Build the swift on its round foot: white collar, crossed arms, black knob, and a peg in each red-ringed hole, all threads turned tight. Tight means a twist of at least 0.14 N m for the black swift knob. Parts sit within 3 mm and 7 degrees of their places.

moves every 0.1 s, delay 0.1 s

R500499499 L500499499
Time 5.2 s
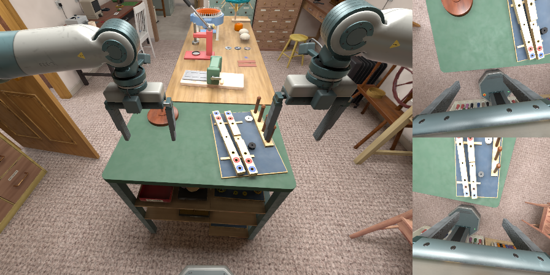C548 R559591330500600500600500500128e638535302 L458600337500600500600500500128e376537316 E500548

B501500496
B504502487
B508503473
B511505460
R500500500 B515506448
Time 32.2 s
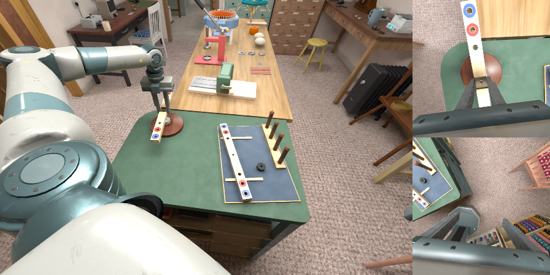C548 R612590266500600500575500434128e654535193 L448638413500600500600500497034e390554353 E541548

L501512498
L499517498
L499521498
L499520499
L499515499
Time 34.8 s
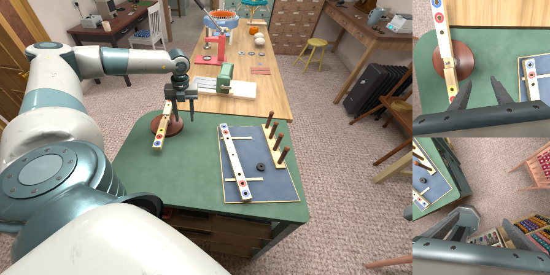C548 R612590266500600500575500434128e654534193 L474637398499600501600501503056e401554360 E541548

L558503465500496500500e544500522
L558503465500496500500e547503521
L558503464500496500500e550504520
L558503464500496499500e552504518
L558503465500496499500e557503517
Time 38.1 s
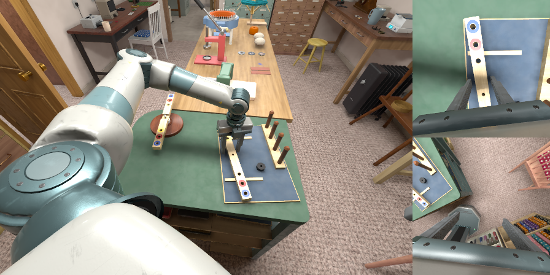C548 R612590266500600500575500434128e653534193 L526656368500600500599500517056e444564375 E541548

L500499499500500500460
L500499499500500500467
hold
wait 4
L499491499
L498481500
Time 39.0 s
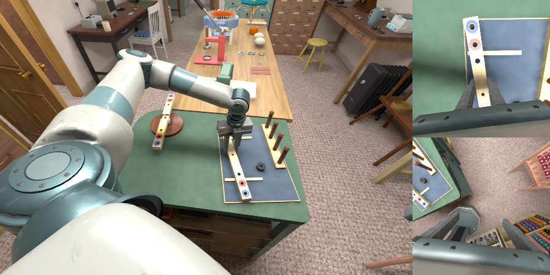C548 R612590266500600500575500434128e653534193 L526656368500600500599500517034e445564375 E541548

L489468505500495499500
L477461511500490500500e474479498
L463465519500483500500e462479495
L453475524500479500500
L448484527499477500500
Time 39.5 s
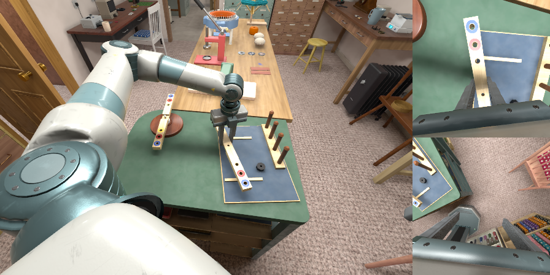C548 R612590266500600500575500434128e653534193 L518644372500600501596500529034e437558374 E541548

L447487528500476500500
L447488528500476500500
L446488527500476500500
L446488527500476500500
L446488527500475501500
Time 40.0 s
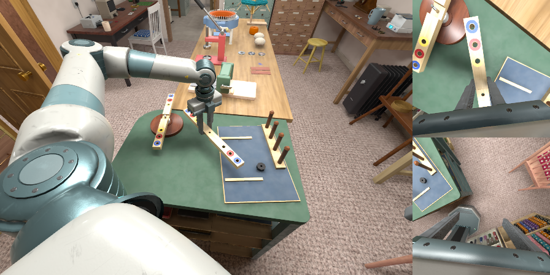C548 R612590266500600500575500434128e654534193 L496639384500600500580500560034e415555368 E541548

L447489527500475501500
L447491528500476501500
L447492528500476500500
L447492527500476500500
L447491527501476500500
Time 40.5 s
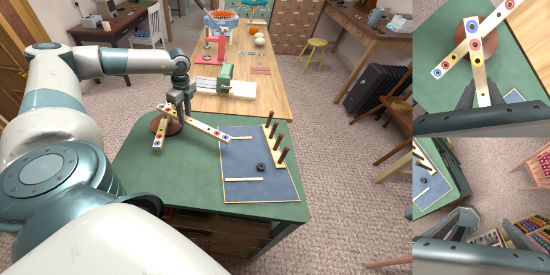C548 R612590266500600500575500434128e654534193 L473635396500600499553500585034e399554359 E541548

L446492527501476500500
L447492527501476500500
L447493527500475500500
L449497526500476501500
L453504524500478501500
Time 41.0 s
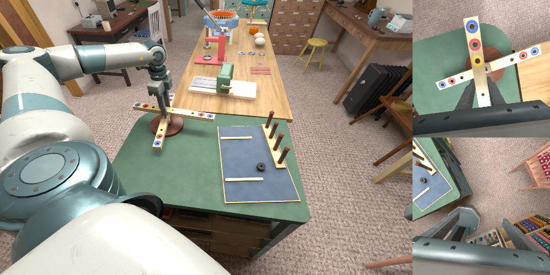C548 R612590266500600500575500434128e654534193 L451633408501600499520500598034e389553352 E541548

L467512516501485501500
L482517508
L494513502
hold
hold
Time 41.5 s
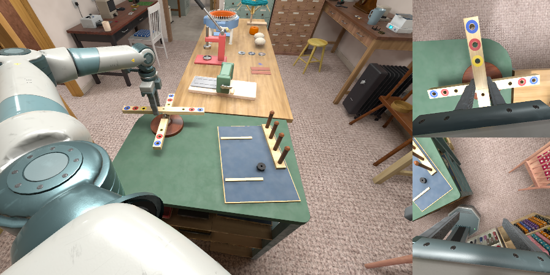C548 R612590266500600500575500434128e654534193 L440638414500600500503500600034e387554349 E541548

hold
hold
hold
L501498498
hold
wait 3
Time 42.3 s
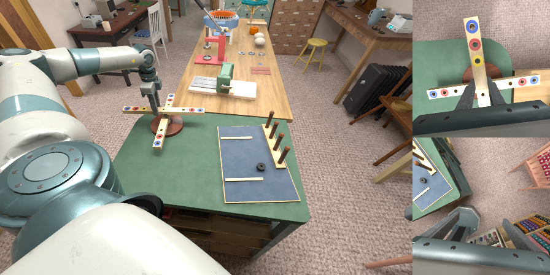C548 R612590266500600500575500434128e654534193 L440638414499600500503500600034e386554349 E541548

hold
L500504498
L500509498
L500514499
L501514499
L500513499
L500512498
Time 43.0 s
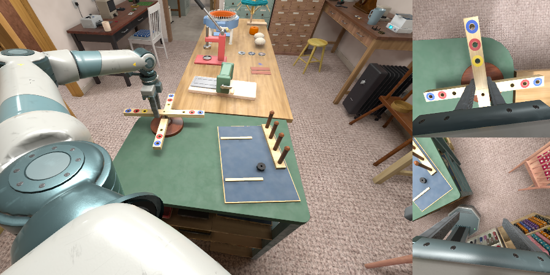C548 R612590266500600500575500434128e654534193 L440643414499600500503500600034e387555350 E541548

L499510499
L500509498e503500503
L500505499e503499503
Le503498503
hold
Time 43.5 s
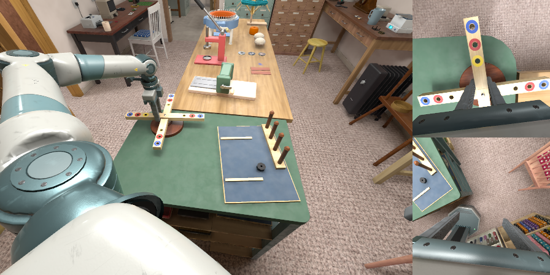C548 R612590266500600500575500434128e654535193 L440648414500600500503500600034e388555351 E541548

hold
hold
hold
L500500498
L500501498
L500503498
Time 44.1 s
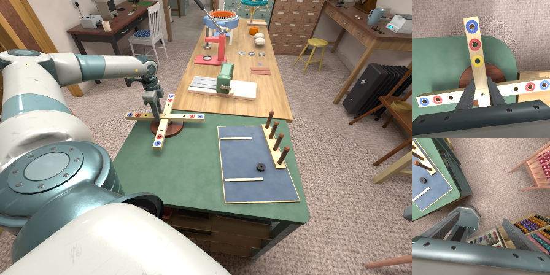C548 R612590266500600500575500434128e654535193 L440649414500600500503500600034e388555351 E541548

L500503499
hold
hold
hold
L500499498500500500523
hold
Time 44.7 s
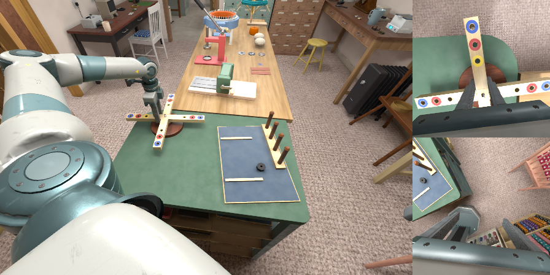C548 R612590266500600500575500434128e654535193 L440650414500600500503500600034e389555351 E541548

hold
hold
L500497499
L500491499
L502481498500499500500
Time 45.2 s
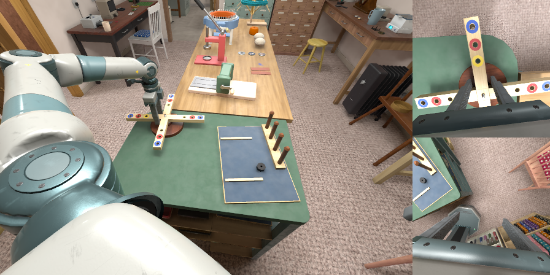C548 R612590266500600500575500434128e654535193 L440650414500600500503500600057e389555351 E541548

L509468494500497500500
L519460488500495500500
L535466478500492500500
L548481470500489500500
L558494465500486500500
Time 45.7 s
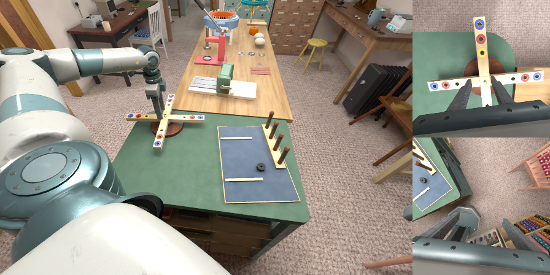C548 R612590266500600500575500434128e654535193 L445639411500600500498500600057e388554350 E541548

L560500464500485500500
L561501464500485500500e527500521
L560502463500485499500e532499523
L560502463500485499500
L560502463500485499500
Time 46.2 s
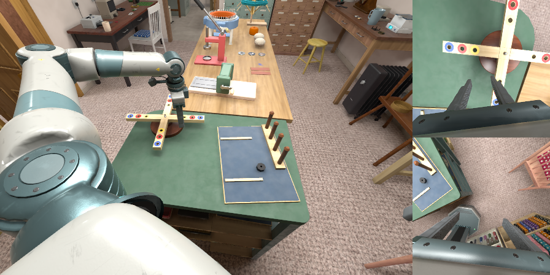C548 R612590266500600500575500434128e654535193 L470638397499600500478500597057e396554357 E541548

L560501463499485500500
L561502463499485500500
L561502463499485500500
L560503463500485499500
L560502463500485499500e556505520
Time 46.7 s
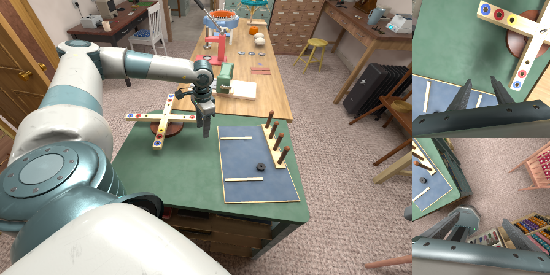C548 R612590266500600500575500434128e654534193 L498639380499600500455500589057e413555367 E541548

L560502463500485499500e558504518
L560502463500485500500e563504516
L560502463500485500500e566506513
L560503463500485500500e567508510
L559503464500485499500e568508506
